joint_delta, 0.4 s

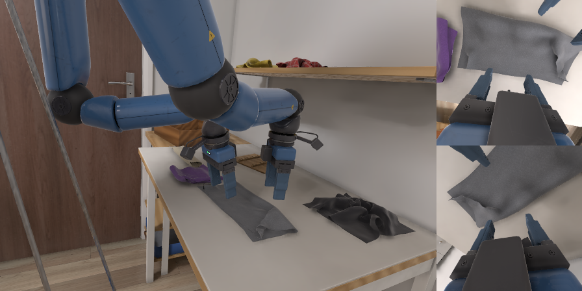R joints -28 31 60 0 -90 -132, 555 34 69, 1 0 -100, 35 94 0, 70. L joints -22 -5 106 -7 -88 26, 433 98 59, 25 2 -97, 6 -100 -1, 70. Torso joints 704. Base. Camera 134 -460 336, 43 87 -25, 90 -42 8

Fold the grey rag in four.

R486523449500527420500 L488503484494514518500 B500500500
